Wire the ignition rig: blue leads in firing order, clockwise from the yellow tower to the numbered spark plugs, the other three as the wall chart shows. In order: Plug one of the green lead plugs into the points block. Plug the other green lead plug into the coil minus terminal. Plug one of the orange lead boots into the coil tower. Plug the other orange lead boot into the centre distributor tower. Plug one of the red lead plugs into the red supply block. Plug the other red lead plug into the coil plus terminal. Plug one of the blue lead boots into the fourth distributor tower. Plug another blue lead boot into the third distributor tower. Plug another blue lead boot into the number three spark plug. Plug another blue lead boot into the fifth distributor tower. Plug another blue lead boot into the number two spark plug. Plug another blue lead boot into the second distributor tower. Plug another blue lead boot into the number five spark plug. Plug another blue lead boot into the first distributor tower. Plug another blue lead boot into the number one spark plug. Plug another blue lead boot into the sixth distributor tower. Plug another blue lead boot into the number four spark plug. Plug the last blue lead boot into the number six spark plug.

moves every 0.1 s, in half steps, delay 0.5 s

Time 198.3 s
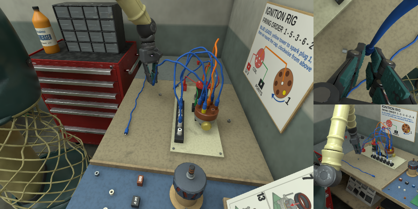C537 R492595431509598481409501458014e423447396

R583498448490476490500e523518497
R562516457493482493500
R534528474
R511524489
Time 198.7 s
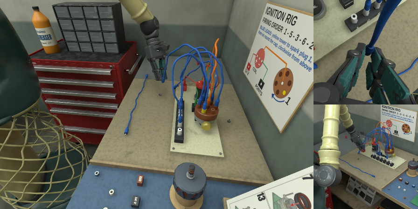C537 R505590428524589462416500446014e418450413

hold
R500500500
hold
hold
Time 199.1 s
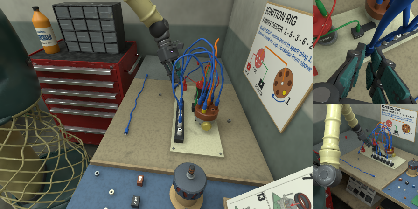C537 R522589418536584460426500433014e423454412

hold
hold
R497522500500500497500
R496544499503500494500
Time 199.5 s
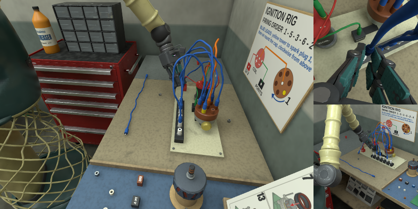C537 R523592417537584460427500432014e424456414

R497552500
R499544501e513526518
R499534499
R499526499
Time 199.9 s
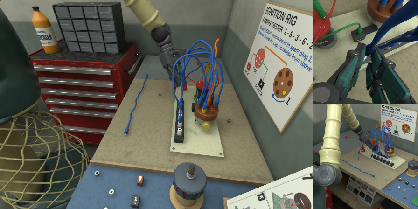C537 R523592417537584460427500432014e424456414

R500520500
R499522499
R500526497
R500528497
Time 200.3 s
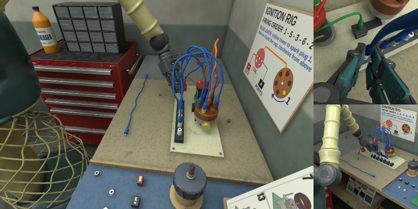C537 R523602417539583461426503432014e426462420

R500524497
R500520497503500503500
hold
hold
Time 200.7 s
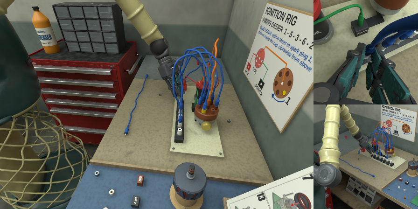C537 R523606416540583461427503432014e427465422

R499508499
R499498499
R497496500
hold
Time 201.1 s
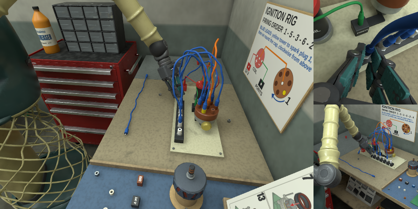C537 R523607416541582460427504432014e426466425

hold
R499498501
hold
hold
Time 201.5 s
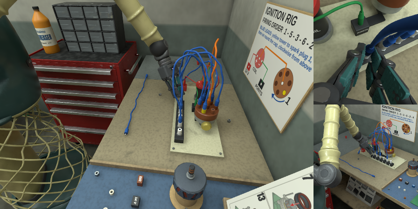C537 R523607416540583461427503432014e426466424

hold
R497498500500500500510
R497498500500500500506
hold
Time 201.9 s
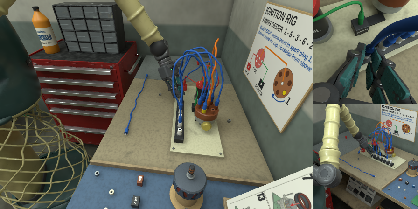C537 R523607416540583461427503432014e427465423

hold
R497496506
R487482516
R473468524503494503500
R462460527507484507500
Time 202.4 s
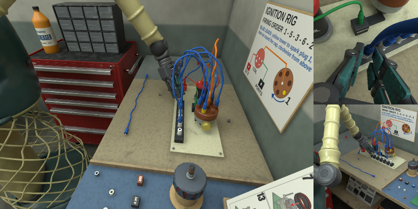C537 R523607416540583461427503432021e427465423

R456462518510476510500
R455472503511470514500
R455482492511466517500e510450385
R459488482513466518500e520460370
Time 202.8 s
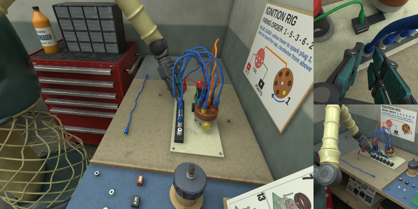C537 R522606418540583461427503432020e425464423

R460494475511466520500e524472363
R462496473509466520500e527484357
R460498472509466520500e529494351
R463498469509468520500e529506349
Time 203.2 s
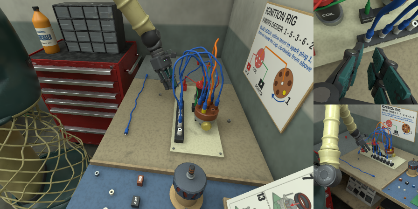C537 R513598422539588473438503421020e421452413

R463500469506468520504e528518350
R466502472504466521500e527530357
R467500473503466523503e524536368
R469500475501468521500e522540381
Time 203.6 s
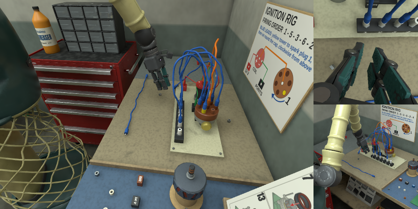C537 R504596417532594489460503408020e425446385

R470500476501468521504e520544398
R472502477499468521500e518544417
R475502477499466521500e515544431
R476502479496466521503e517540446
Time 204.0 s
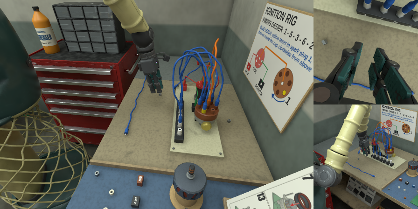C537 R496596411520598499483503401024e430448355

R475502480496468521506
R477500480494468520500
R477502480492468520500
R477502483492468520503
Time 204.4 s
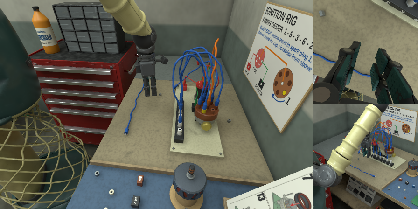C537 R490596405505600502507502400030e434457333

R479500482490468518506
R479500479489468517500
R477502480487468518503e514514511
R479502482487468518500e516514513
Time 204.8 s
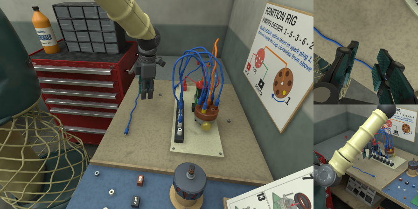C537 R485596400490599499532502405036e437464324

R482500482487468516500e513506521
R480500480486466514503e510500530
R479500482484466513505e509498531
R479500482483468511500e509496534
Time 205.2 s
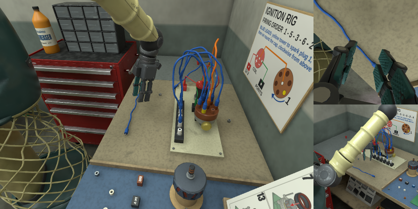C537 R480596396478597488553501415042e439467324

R480500480483468511500e507494535
R480502480483466511500e507494538
R482502482482466510500e504492538
R482502482482468507500e504492541
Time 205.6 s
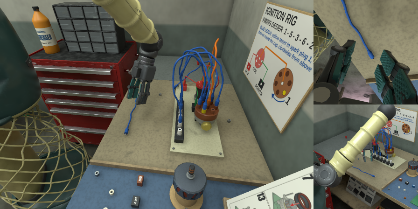C537 R476597391471592472572502431049e442469328

R482504479480468506500e501490541
R482508479480466506500e504492541
R483514477482466504500e504496544
R484522473482466504500e507498547
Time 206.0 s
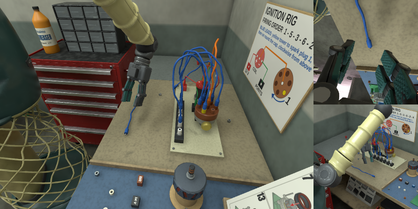C537 R472597387473585455587501451051e443468335

R486530472483470503500e510506544
R491532477489480500500e513512533
R494526486494490500500
R499512493497496500500
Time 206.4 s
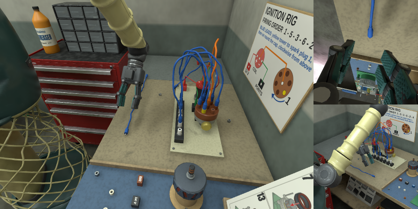C537 R468598382483576438597501474051e444466344

hold
R499500501
hold
R500506497500500500471
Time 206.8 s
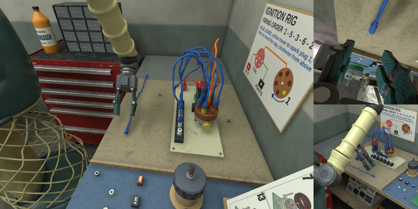C537 R465604377496568427600501495051e446467352

R500518489500502500500
R500532480
R500542477500504497500e517528494
R500542483e518528496
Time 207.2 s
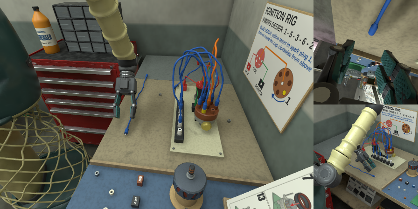C537 R465606376497567426600500496051e447468354

R499534490
R500526497
R499524501
R499518501
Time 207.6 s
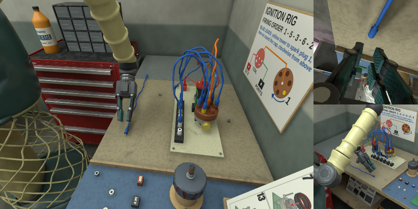C537 R465610374496567426600501495022e448470354

R500510500
hold
R499500501500500500490
R499500501500500500479
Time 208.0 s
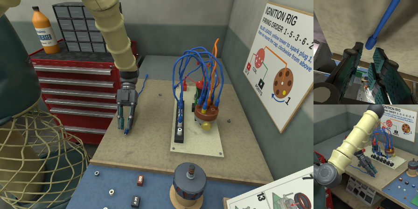C537 R465618371496567426600499494022e452476354

hold
hold
R500500500
hold
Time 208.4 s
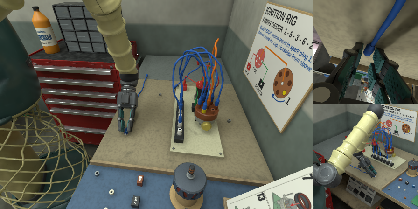C537 R465620371496567426600499494022e453477355

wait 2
R500478500e490486484
R501454499503500500500e477468466
R506430489514502500500e457446427
R511416477524502499500e439438388
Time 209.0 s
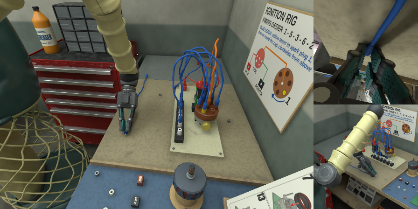C537 R465620371496567426600499494013e453477356

R518414462530502499500e425444352
R527418450534502497500e415464336
R532422445535502499500e409484328
R534426443535502499500e406504333
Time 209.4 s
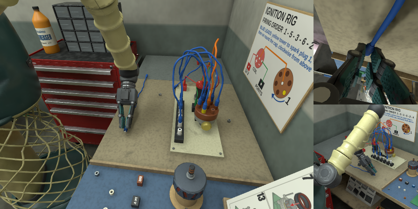C537 R466614371496569427600500494013e451474352

R537430446535502496500e411522349
R544432450535502496500e416536363
R551432457534502497500e431548383
R559434463535502499500
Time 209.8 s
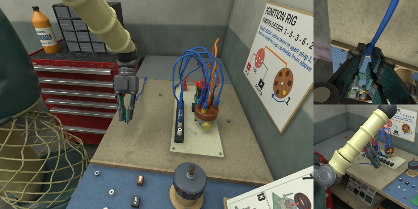C537 R470595362496584446600500493013e435463322

R569436473537502497500
R578438481535502496500
R585446491535502496500e499552465
R591458503535502496500e514552477
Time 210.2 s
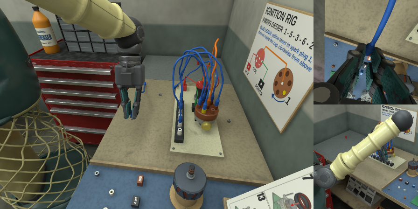C537 R479580351498596471600500491013e416467288

R595478510535502496500e528548491
R598492518537502494500
R599506528538502493500
R596516534538502493500
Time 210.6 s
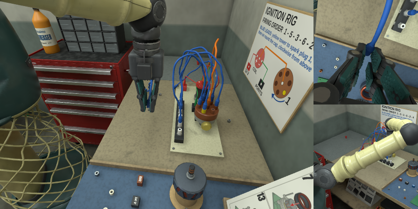C537 R495566345499600498599500490013e407479271

R595526538537504494500
R593534539534504494500
R589538544534504494500
R582540548534504494500
